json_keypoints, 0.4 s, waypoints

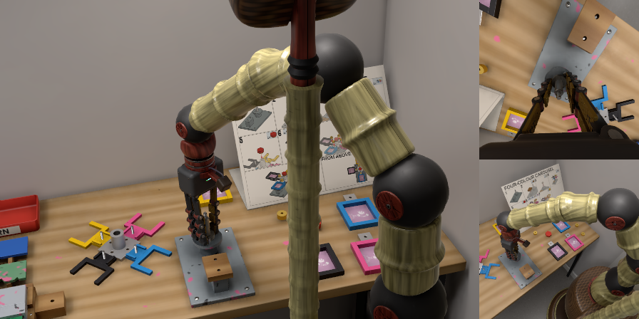R 450 325 72, -1 0 -100, -59 81 0, 31. Camera -799 341 1059, 84 -7 -54, -11 -99 -5
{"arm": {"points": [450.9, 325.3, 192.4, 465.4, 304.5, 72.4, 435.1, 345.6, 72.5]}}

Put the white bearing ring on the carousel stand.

{"arm": {"points": [451.1, 325.5, 190.6, 469.2, 300.0, 70.5, 431.7, 350.9, 70.7]}}
